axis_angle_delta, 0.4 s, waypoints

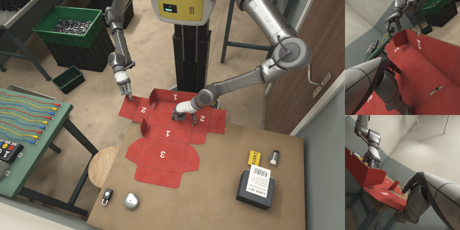R 447 -200 899, 54 38 -75, 61 43 66, 36, tips 13 14 134, 16 86 135, 7 47 80, -11 43 72. L 493 104 864, 15 -1 -99, -9 100 -2, 73, tips 9 11 132, 16 -109 135, 7 -47 80, -11 -43 72. Base. Camera 1036 279 1808, -49 -21 -84, -28 96 -7

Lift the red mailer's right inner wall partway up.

right position: 1.2 3.6 5.8; rotation: -0.49 0.63 0.60 9.7; gripper: 3.4; thumb: 0.0 0.2 0.0; middle: 0.0 0.0 0.0; ring: 0.1 0.0 0.0
left position: -0.2 0.1 -1.0; rotation: 0.75 0.65 -0.12 0.7; gripper: 5.8; thumb: 0.1 -0.5 0.1; index: 0.3 1.1 0.3; middle: 0.0 0.0 0.0; ring: 0.0 0.0 0.0
base: 0.0 0.0 0.0
